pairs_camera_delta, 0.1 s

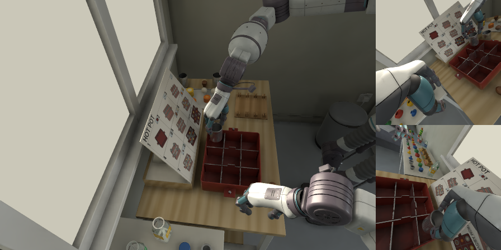R 121 7 1018, 9 66 75, -75 54 -39, 32, tips 22 22 153, 22 93 155, 9 55 79. L 219 256 709, 9 66 74, 91 26 -34, 44, tips 21 -26 153, 30 -90 155, 6 -90 154. Base. Camera 928, -9 -66 -74

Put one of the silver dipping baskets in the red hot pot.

R: position x=+2 y=+19 z=+23 rotation rx=+0.0 ry=+0.1 rz=+0.2 grip=-15 thumb thumb_x=+1 thumb_y=+15 thumb_z=-2 index index_x=+2 index_y=-14 index_z=-2 middle middle_x=+0 middle_y=+0 middle_z=+0 | L: position x=+0 y=+0 z=+0 grip=-1 thumb thumb_x=+0 thumb_y=+0 thumb_z=+0 index index_x=+0 index_y=+0 index_z=+0 middle middle_x=+0 middle_y=+0 middle_z=+0 | base forward=+0 left=+0 turn_left=+0.0
